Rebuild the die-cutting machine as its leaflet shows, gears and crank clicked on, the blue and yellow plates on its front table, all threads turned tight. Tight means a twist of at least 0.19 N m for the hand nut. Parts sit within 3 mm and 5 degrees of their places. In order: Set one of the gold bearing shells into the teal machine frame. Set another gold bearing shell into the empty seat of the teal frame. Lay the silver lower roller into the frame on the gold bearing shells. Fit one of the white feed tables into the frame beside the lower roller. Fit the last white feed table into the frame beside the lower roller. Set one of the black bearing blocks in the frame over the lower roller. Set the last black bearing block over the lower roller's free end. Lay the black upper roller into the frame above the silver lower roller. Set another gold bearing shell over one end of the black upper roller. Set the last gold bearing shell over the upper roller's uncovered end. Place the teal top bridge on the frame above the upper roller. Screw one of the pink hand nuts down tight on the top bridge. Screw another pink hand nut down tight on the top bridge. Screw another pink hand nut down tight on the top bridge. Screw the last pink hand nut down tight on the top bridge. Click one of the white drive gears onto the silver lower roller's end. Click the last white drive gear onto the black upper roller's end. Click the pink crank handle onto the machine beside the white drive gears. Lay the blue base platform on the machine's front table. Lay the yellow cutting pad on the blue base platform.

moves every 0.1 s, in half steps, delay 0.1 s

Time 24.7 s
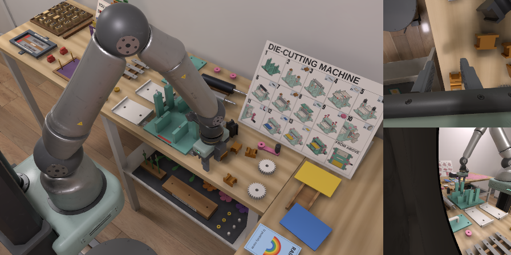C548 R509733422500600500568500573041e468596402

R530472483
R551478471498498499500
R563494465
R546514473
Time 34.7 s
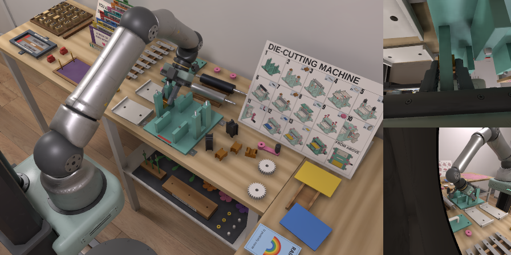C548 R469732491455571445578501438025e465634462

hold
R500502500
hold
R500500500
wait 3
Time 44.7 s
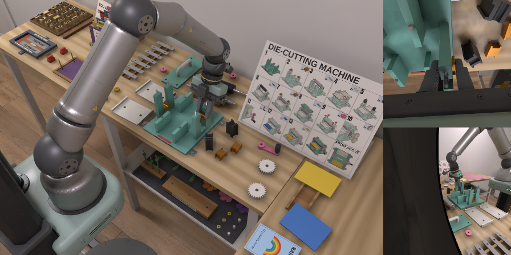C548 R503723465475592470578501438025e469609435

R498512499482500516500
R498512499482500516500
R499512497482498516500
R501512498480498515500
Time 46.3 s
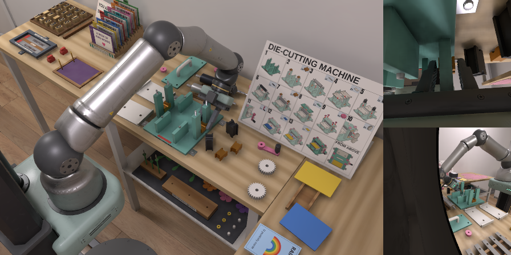C548 R503735465456571445579501438033e480635449

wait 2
R513480515
R525458532
R532448539
R532440539500504496500
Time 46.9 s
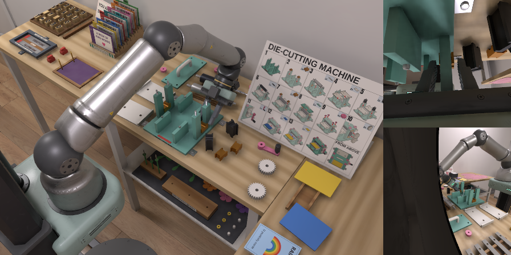C548 R507729469456571445579501438033e480636449

R522420533500516480500
R509398522499530464517
R502390523501542456500
R504398535502550453500
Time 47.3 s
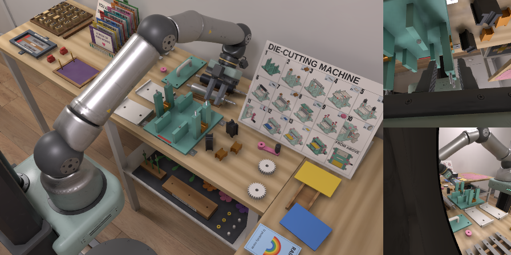C548 R511710476462579452566487426050e472623447

R499426553504556453500
R494464568508558455500
R493510576509558458500
R490546577512560461500
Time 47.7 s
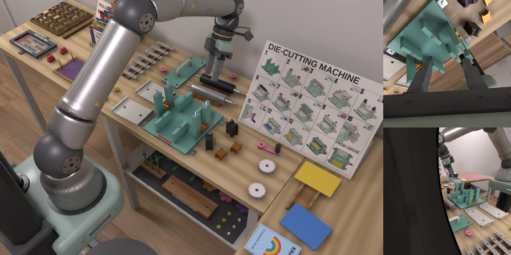C548 R510697489476592470522475406050e462614447

R490572573516562466500
R491584566518564466500
R493592563521564470500
R493596557521558474500
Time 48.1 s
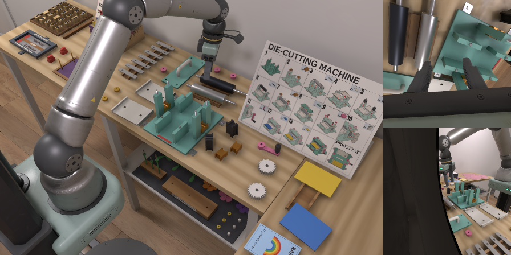C548 R508713504491599489470487406050e456615454

R496586536514538484500
R497566521508518493500
R499538506
hold
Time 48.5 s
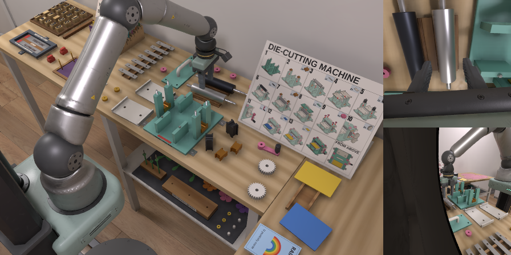C548 R507729512500600499446499416050e455620459

hold
R500500500
R500504500
R500524500502502501500
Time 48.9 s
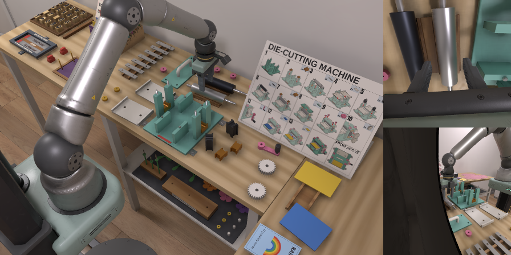C548 R507730512500600500447500415050e455621459

R500544500
R500550500
R500544500
R500524500
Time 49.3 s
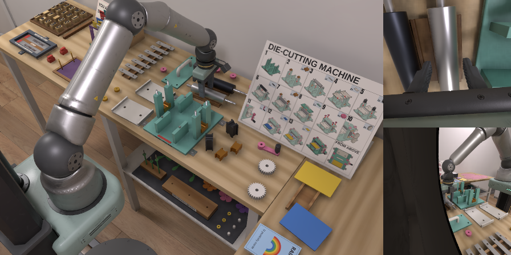C548 R507740512500600500446500416050e457626461

hold
hold
R499500502500500500479
hold
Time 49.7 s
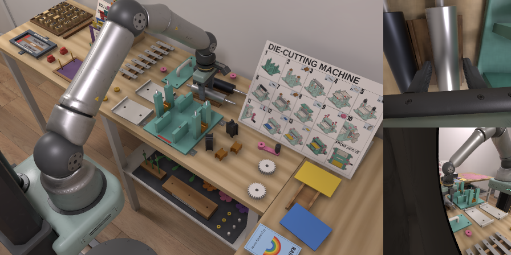C548 R507741512500600500446500416038e457626461

hold
hold
hold
hold
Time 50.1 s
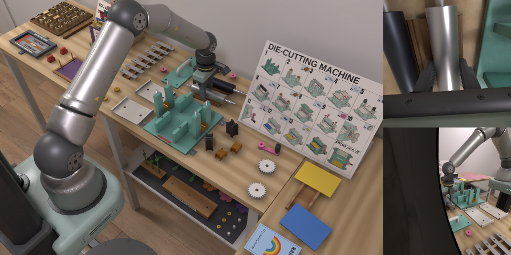C548 R507741512500600500446500416037e457626461

R500474500
R499446497
R490418484500502500500
R478404467500506500500
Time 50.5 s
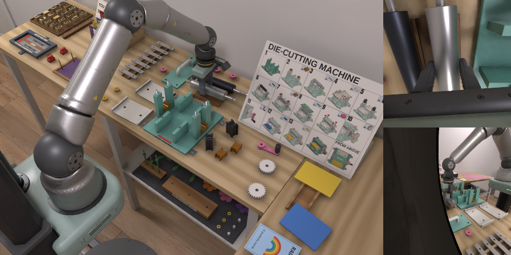C548 R506731510499600500445500416037e454619458

R466400451500506500500
R457404440498506499500
R452410433498506499500
R448414427500506500500
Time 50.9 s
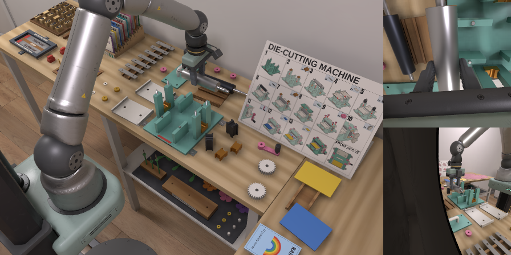C548 R497710498500600500441500419037e444601445

R444420423499506502500
R445436423497506501500
R455486437497506501500
R468540454
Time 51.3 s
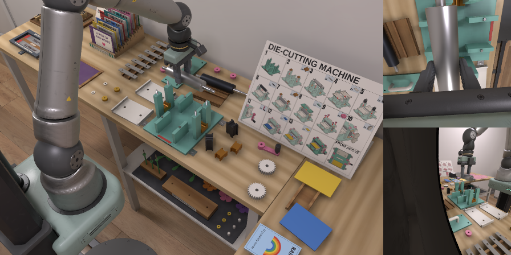C548 R486699482500600500438500422037e434589429

R484572477
R494578493
R499576497
R500572500
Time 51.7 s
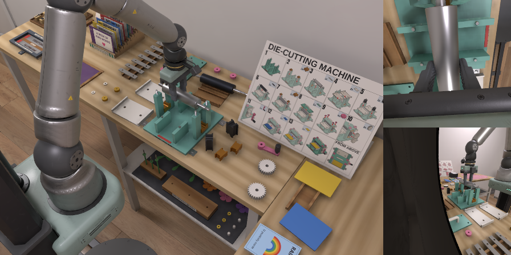C548 R483716479499600500437499422037e437593436

R500562500
R500550500
R499526497
hold
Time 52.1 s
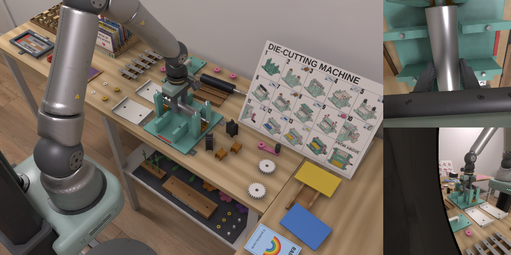C548 R484728479499600500437499422037e442598442

R500496500
hold
hold
hold
R501500498501500498500
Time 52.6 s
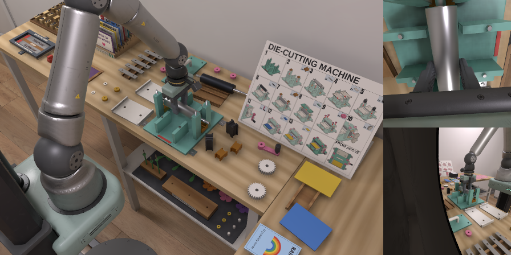C548 R484728479499600500437499422037e442598442

R499504497
R498508499
R500508500
R500508500
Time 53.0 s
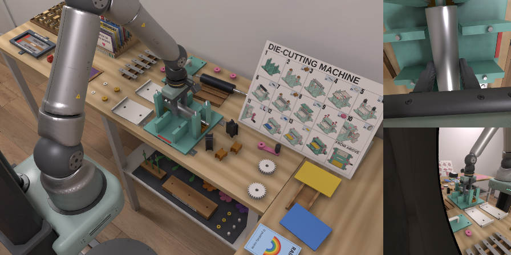C548 R483730479500600500437500422037e442599442

R500508500
R500508500
R500508500
R500508500
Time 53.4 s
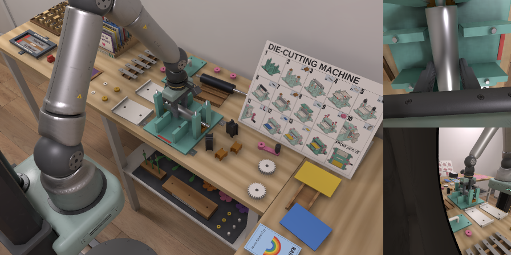C548 R483732479500600500437500422037e443600444

R500508500
R500506500
R500506500
R500504500
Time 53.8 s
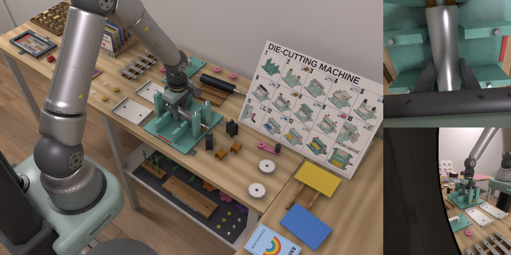C548 R483734479500600500437500422038e444602445

R500498500
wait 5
R500498500500500500511
R500500500
hold
hold
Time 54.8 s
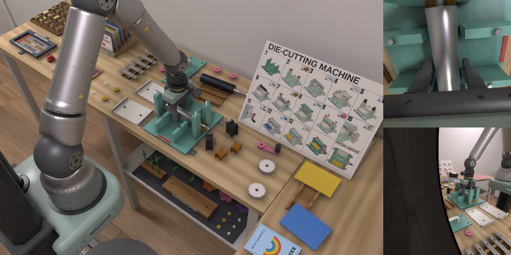C548 R484734479500600500437500422048e444602445

hold
hold
hold
R500474500
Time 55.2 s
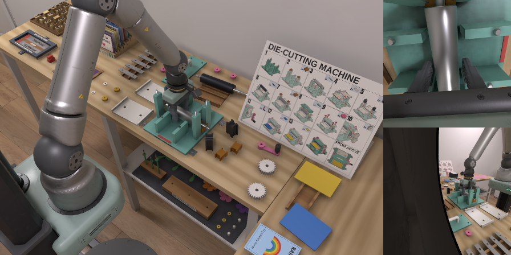C548 R483734479500600500437500422048e444602445

R500446500501498498500
R497428501501490498500
R496418505500480500500
R487406518499462502500
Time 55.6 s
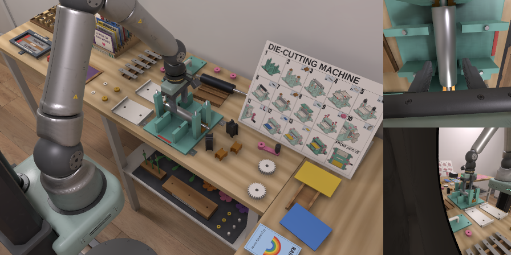C548 R483720479500600501444501417048e438594437

R473402534499446502475
R457428555500438500500
R442462572500436500500
R435498582500434500500
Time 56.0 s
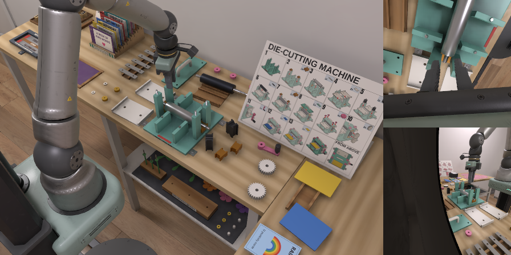C548 R474704491500600501486501401023e433590431

R432524583500434500500
R435542582500434500500
R436552580500434500500
R437562577500434500500
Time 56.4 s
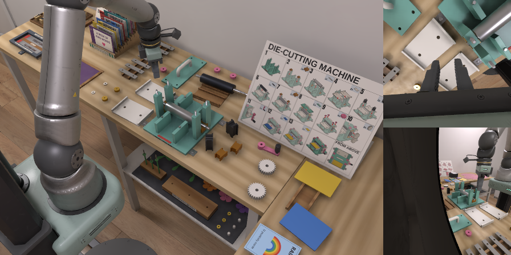C548 R459712509500600500537500407023e433597443

R437568577502436501500
R444572573502440501500
R451572563500448500500
R465564541500468500500
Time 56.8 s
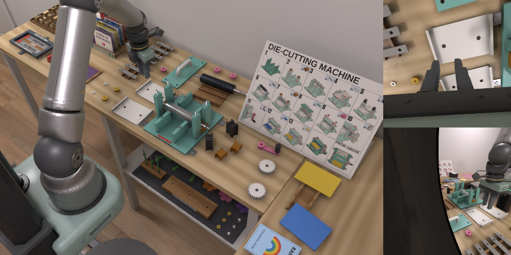C548 R447727525499600499574500433023e434609458

R482550520502488501500
R495526506
R499508502
R500500500501500498500
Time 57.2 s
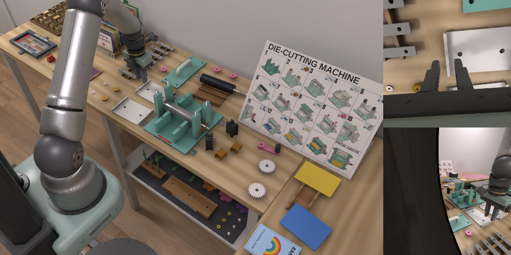C548 R444734528499600500578501437023e434614462

hold
R500498500500500500500
R502502501
R502520501
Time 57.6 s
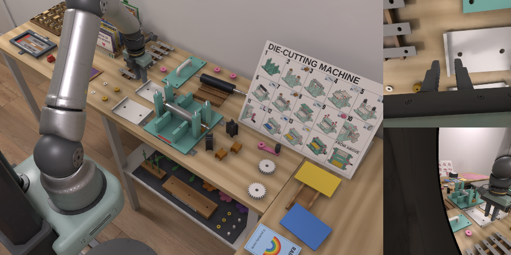C548 R444734528500600500578500438023e434614462

R502536501
R501540503
R500534500
R500520500
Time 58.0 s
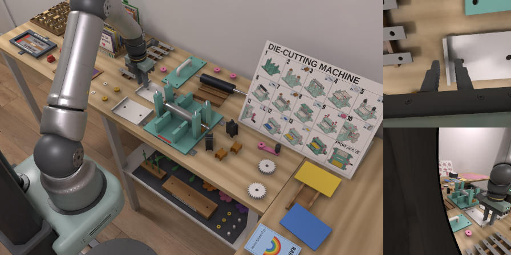C548 R445742528500600500578500438023e435619466

hold
hold
R500498500500500500477
hold
hold
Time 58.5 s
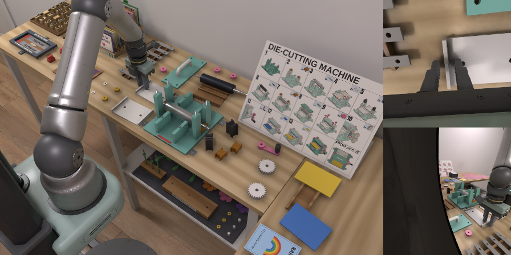C548 R445743528500600500578500438007e435619466

hold
hold
hold
R500474500
R500444500
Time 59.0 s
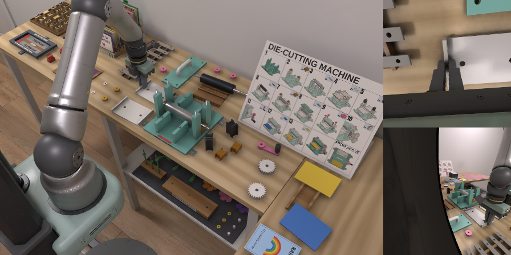C548 R445741528500600500578500438005e435618465

R500414500
R500394500
R501382498
R504380495
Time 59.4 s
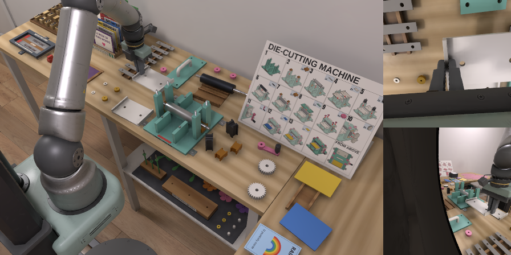C548 R445719528500600501578501438005e432607456

R524390482
R549404466
R570428449
R584452438
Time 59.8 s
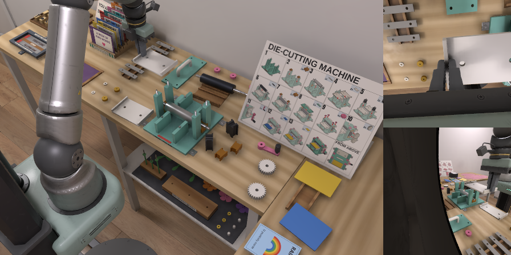C548 R454697521499600501578501438005e434597443

R594478431
R598496429
R594520432
R584542438
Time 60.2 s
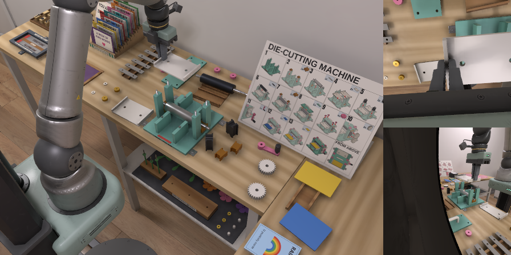C548 R475696505499600501578501438005e440594434

R554572461
R524592482
R506586496
R500568500
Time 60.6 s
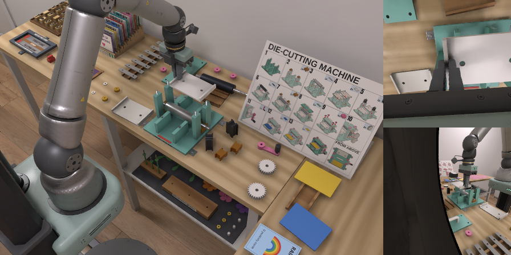C548 R483714500499600500578501438005e447599439

R498556499
R500546500
R500526500
hold
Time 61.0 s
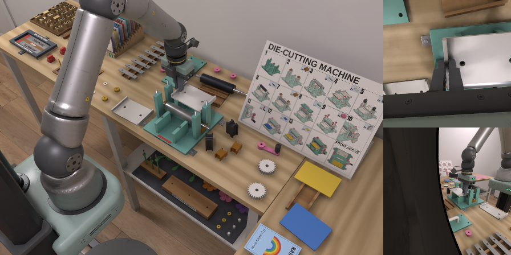C548 R483724500499600500578501438005e450603443

hold
hold
R500500500
R499504502498500499500
R501508503
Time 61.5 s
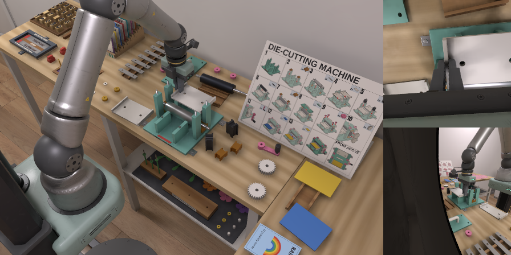C548 R483724500500600500578500438005e449603444

R501510503
R500510500
R500510500
R500510500
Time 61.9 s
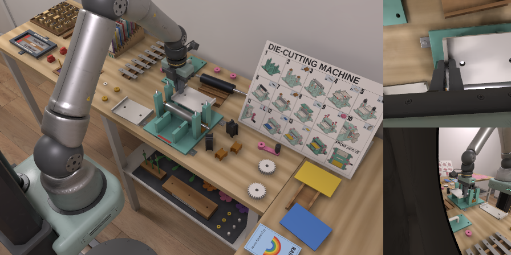C548 R483727500500600500578500438005e450604445

hold
hold
hold
R500502500500500500513
hold
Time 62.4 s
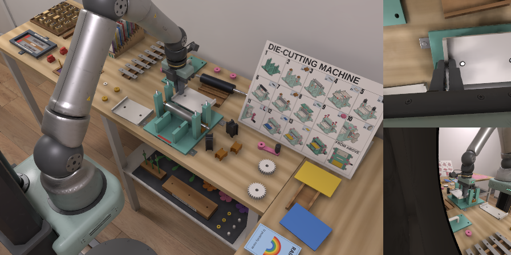C548 R483727500500600500578500438007e450605445

hold
hold
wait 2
R500472500
R500440500
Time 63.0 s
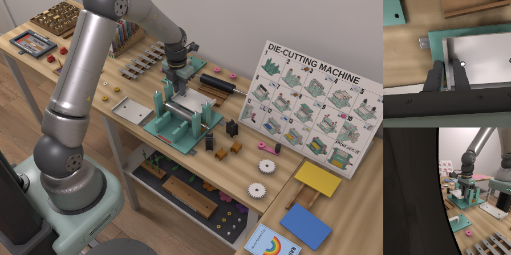C548 R483725500500600499578500438018e450604444

R496412500
R487402500500500500506
R445420503
R402448507500498500500
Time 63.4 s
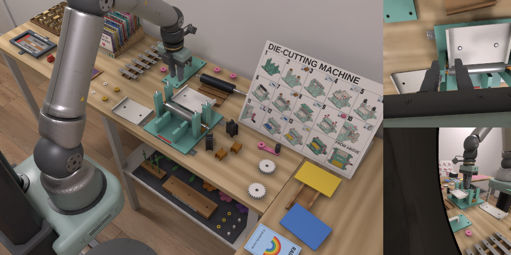C548 R478706500500600500578500438024e442595436

R379476507498496499500
R374498505497496501500
R376518506499496502500
R379532507
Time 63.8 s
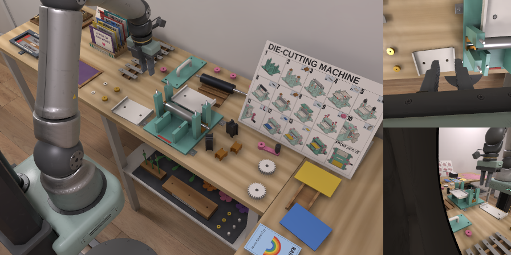C548 R450705502500600499580500440024e430591433

R387550506500498500500
R397570507500496500500
R420588505
R445598503
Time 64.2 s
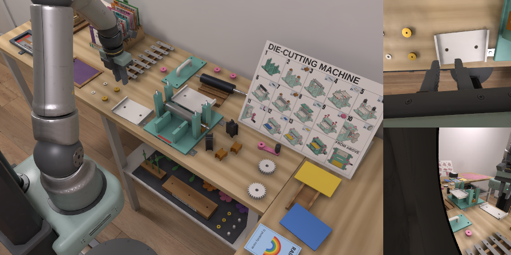C548 R428720503501600499581499442024e424594442

R471588502
R488564501502498501500
R498534499
hold
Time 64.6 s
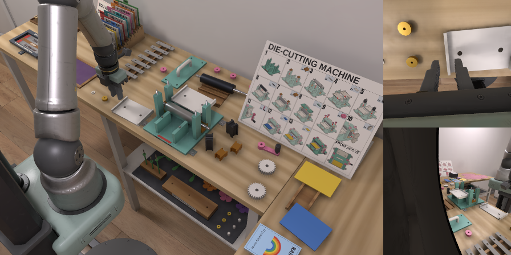C548 R424734503500600500582500442024e423601452

hold
hold
R502520501
R504538502
R504542502
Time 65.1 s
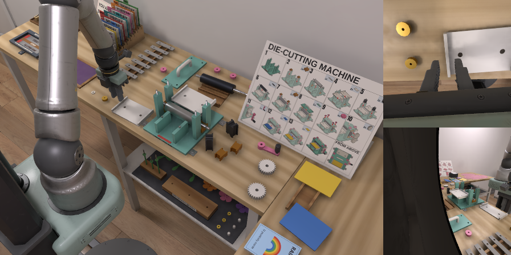C548 R424737503500600500582500442024e424604454

R500534500
R500520500
hold
hold
